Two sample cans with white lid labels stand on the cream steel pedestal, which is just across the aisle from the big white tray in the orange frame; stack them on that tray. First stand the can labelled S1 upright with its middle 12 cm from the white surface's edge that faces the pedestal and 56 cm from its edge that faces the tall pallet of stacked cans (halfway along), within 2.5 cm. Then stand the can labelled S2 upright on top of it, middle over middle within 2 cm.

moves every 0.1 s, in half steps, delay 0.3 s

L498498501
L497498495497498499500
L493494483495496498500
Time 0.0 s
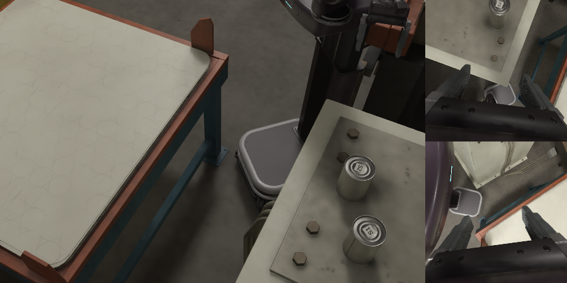C554 R519723577506591460425477438094e558630637 L605724486490591459404502528094e579631556

R498498501 L489492470492492497500
L484490456487490496500
L477488442482486496500
L470486430478482496500
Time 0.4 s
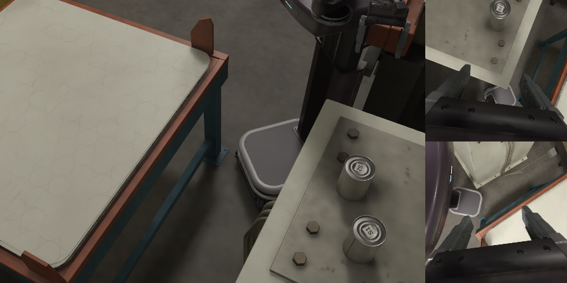C554 R519723577506591460425477438094e558630637 L605723483492590457403504526094e580631557

L467488423473482496500
L462488418470480498500
L457490417469478500500
L453492418470480502500
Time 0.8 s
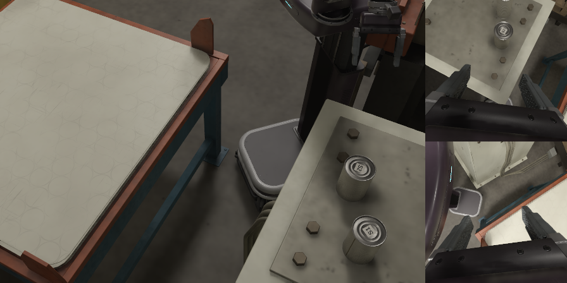C554 R519723577506591460425477438094e558630637 L600721470501583445401510513094e583631555

L453494423471480504500
R499500503 L454496429471480506500
L459500438475484508500
L463502447479486507500
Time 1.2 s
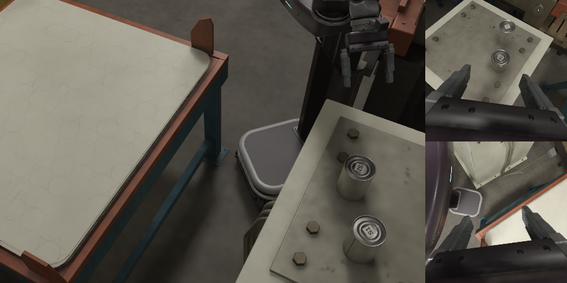C554 R519723577505591460425477438094e558630637 L592721452511570430401511496094e586630543

L469504458483488507500
L474508468485490506500
L482506478488492504500
L487504484493496504500
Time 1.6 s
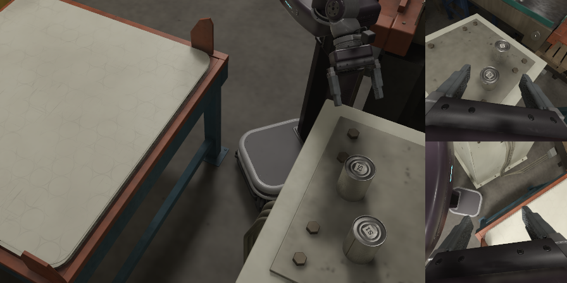C554 R519723577506591460425477438094e558630637 L583722439518558421402505482094e582634529

L494502492495498503500
hold
L499498503
hold
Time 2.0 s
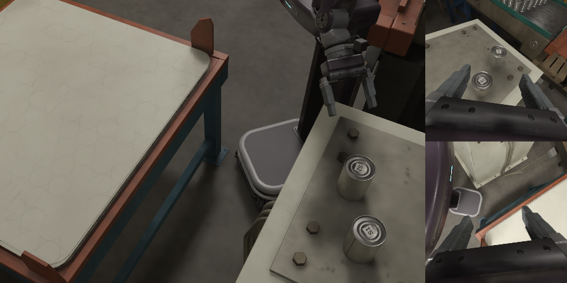C554 R519723577506591460425477438094e558630637 L580723433520553418403501476094e579636521

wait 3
L500496504
hold
hold
L500498500
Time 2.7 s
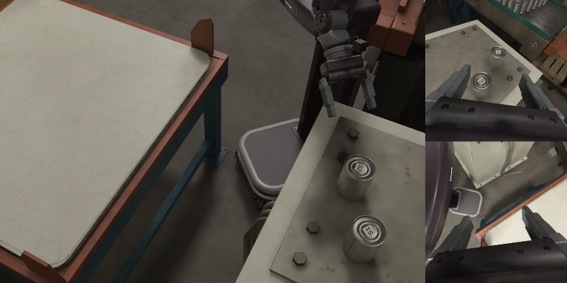C554 R519723577506591460425477438094e558630637 L580723433520553418403500476094e579637521

L501500488500496500500
L501500475500490500500
L498502456500486500500
L498502440500480500500
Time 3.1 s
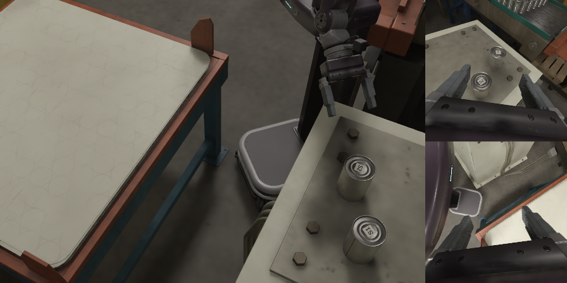C554 R519723577506591460425477438094e558630637 L580723433521553418403500476094e579637521

L499504424500474500500
L497504411498470501500
L496506405498468501500
L495506408498468501500
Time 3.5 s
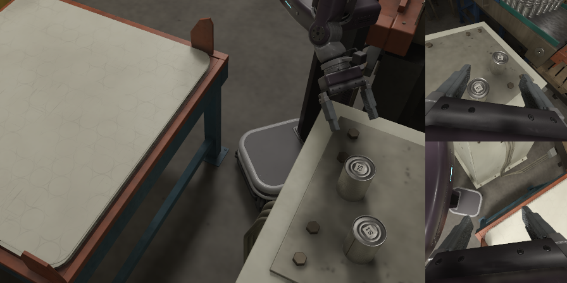C554 R519723577506591460425477438094e558630637 L580724422531553421407501463094e575640513

L494504420498470501500
L495502430497474499500
L497500445499480498500
L498500456498486501500
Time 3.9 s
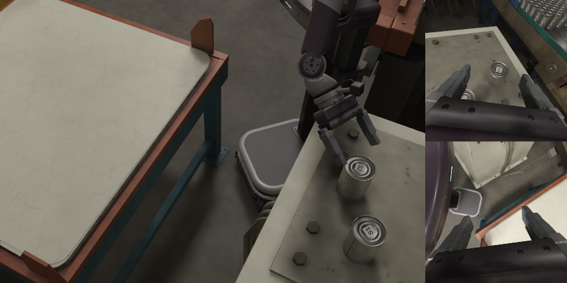C554 R519723576506591460425477438094e558630637 L579726401549554431418500442094e569651496

L500498469498490501500
L501496479497492499500
hold
hold
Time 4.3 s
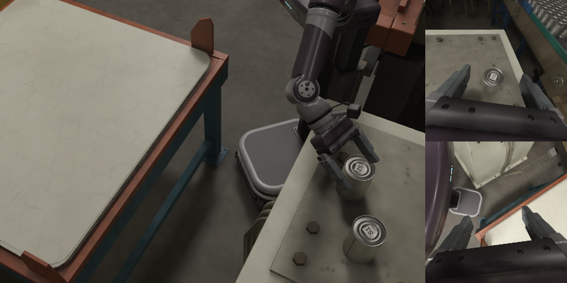C554 R519723577506591460425477438094e558630637 L578727389558554439428500431094e564664485

hold
L502498504
L501498502500500500500
R501502502 L501500502
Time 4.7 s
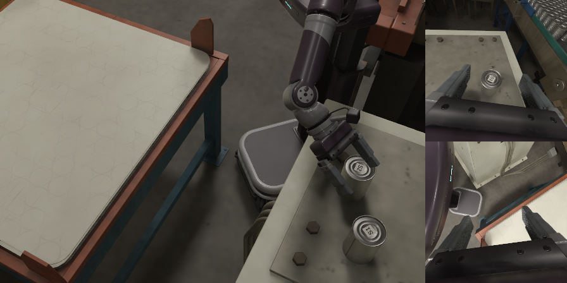C554 R519723577506591460425477438094e558630637 L578727387560553440430500429094e563668482

R501512502e499512498 L501510502e500514500
R502524504e500528500 L502524504e500528500
R500536504e501538502 L502536504e500538500
R500546504e496542497 L502544504e499544498
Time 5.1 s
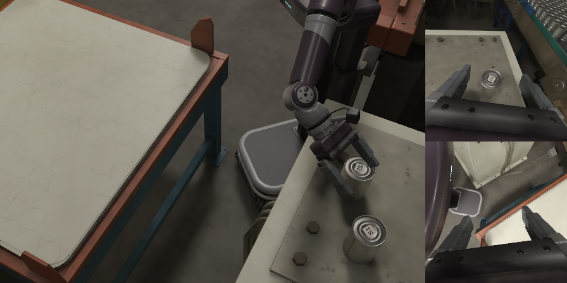C554 R519724576506591460425477438094e558630637 L578728387560553440430500429094e563669482

R502550504e495542496 L502548504e499546498
R501544502e496542497 L501542502e499544498
R501540502e499540498 L499538503e500542500
R502538504e500540500 L500536504e500542500
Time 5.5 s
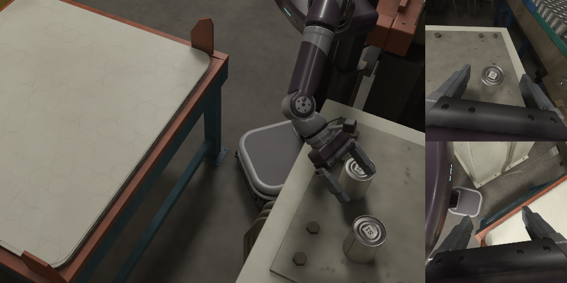C554 R519733577506591460425477438094e558637637 L578737387560553440430500429094e563676482

R500538504e500540500 L502536504e500542500
R500538504e500542500 L502536504e502542499
R502542504e500542500 L502540504e502542499
R502542504e499542498 L502542504e499544498
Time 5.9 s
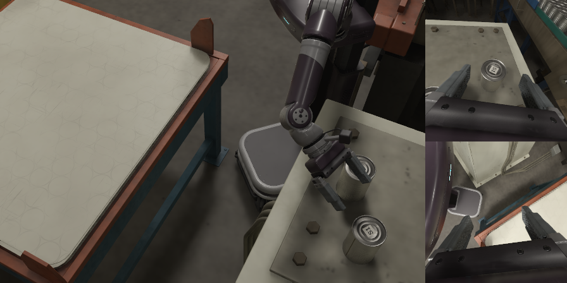C554 R519742577506591460425477438094e557646636 L578746387560553440430500429094e563685482

R501540502e500542500 L501538502e500542500
R501540502e500542500 L501536502e500542500
R502538504e501542502 L502536504e500542500
R502530504e505540506 L502528504e501538502
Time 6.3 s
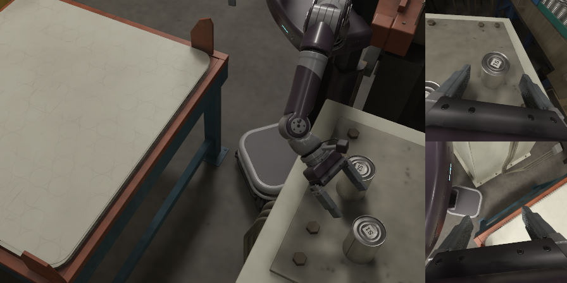C554 R519751577506591460425477438094e557655636 L578755387560553440430500429094e563694482

R502518504e507530505 L502516504e501528502
hold
hold
hold
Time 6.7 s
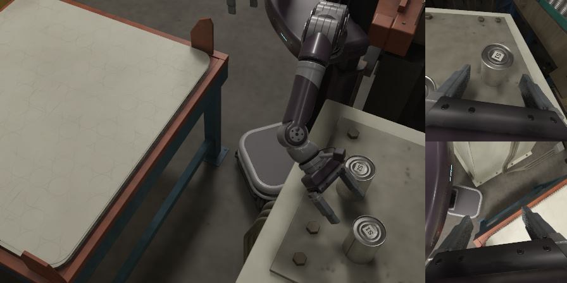C554 R519759577506591460425477438094e558664637 L578763387560553440430500429094e563703482

L499500503
hold
L504502500
L512510494
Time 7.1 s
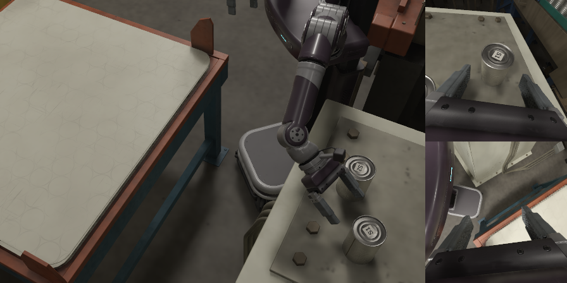C554 R519759577506591460425477438094e558666637 L578763387560553440430500429094e563704482

L521520484
L531528473
L536534465
L538536465
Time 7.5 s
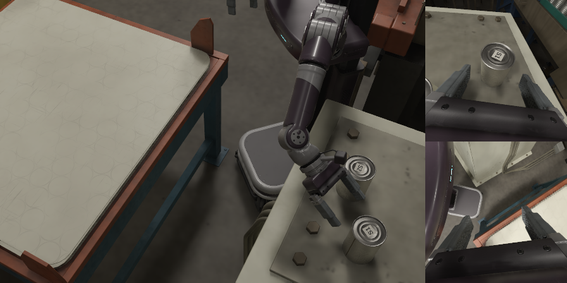C554 R519759577506591460425477438094e558666637 L579765386560553441430500429094e564706481

L537534467
L534528471
L528522476
L524516481
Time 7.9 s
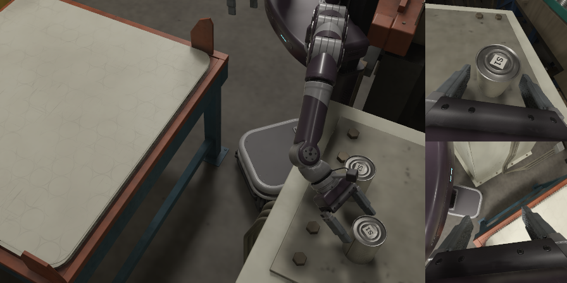C554 R519759576506591460425477438094e558666637 L587773378560553441430501429094e567714475

L517512485
L513508491
L509504495
hold
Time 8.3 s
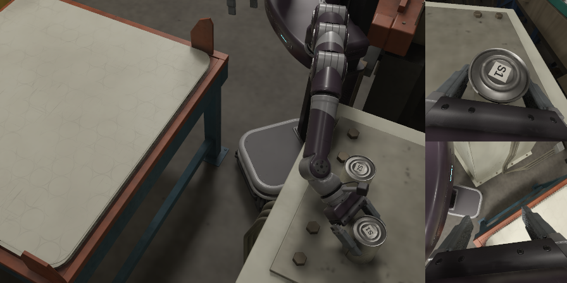C554 R519759577506591460425477438094e558666637 L593778372560553441430500429094e570723471

hold
hold
L502498504500500500460
L501498502500500500460
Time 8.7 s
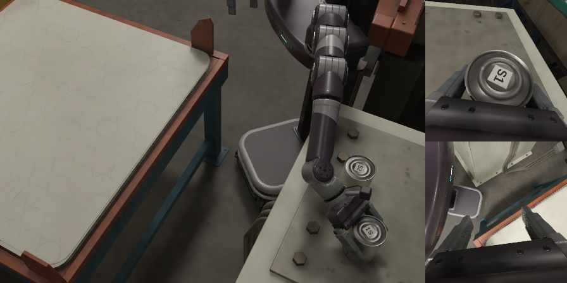C554 R519759577506591460425477438094e558666637 L594779371560553441430500429094e571726470

L501498502500500500460
L499498503498500501490
L499494503498500501490
L500482504498500501490
L501464506
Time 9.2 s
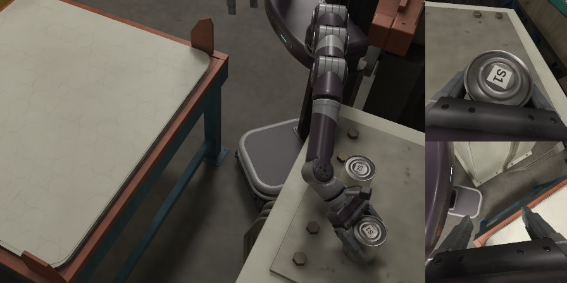C554 R519759577506591460425477438094e558666637 L594779371560553441430501429087e571727470

L501446511
L499444516500500500500
L500456518
L501472515
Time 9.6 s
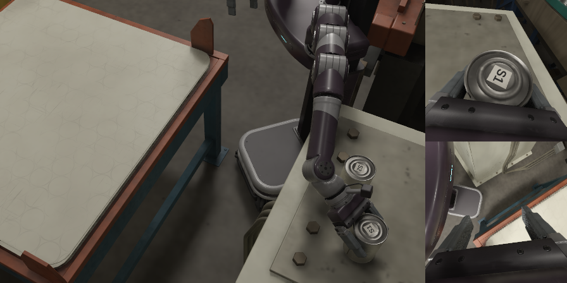C554 R519759576506591460425477438094e558666637 L594775371560553440430500429087e571724471

L502486508
hold
hold
R500498504
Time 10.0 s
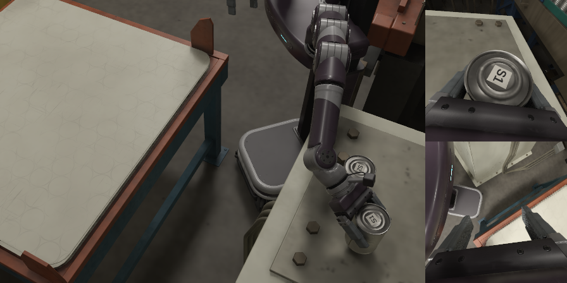C554 R519759577506591460425477438094e558666637 L594768374560553440430500429087e571717473

hold
hold
L501492506
L501492506
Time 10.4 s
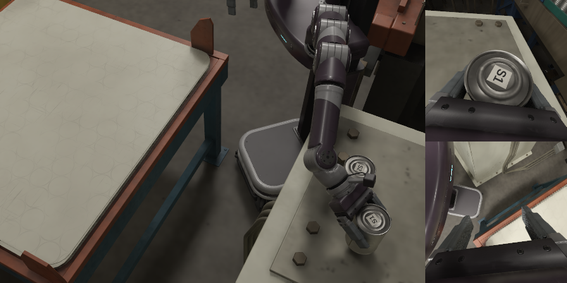C554 R519759576506591460425477438094e558666637 L594768373560553441430500429087e571717473

hold
L501494506
hold
hold
